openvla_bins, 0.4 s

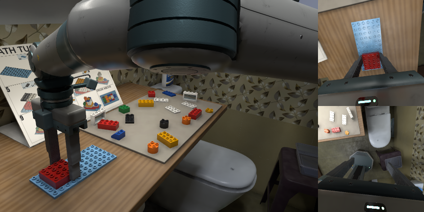R 466 -279 918, -5 93 38, 73 -23 65, 128. L -226 148 567, -5 93 37, 83 24 -50, 62. Camera 385, 5 -93 -38

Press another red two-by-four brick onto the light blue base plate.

128 128 127 128 128 128 255 129 129 126 129 128 128 105
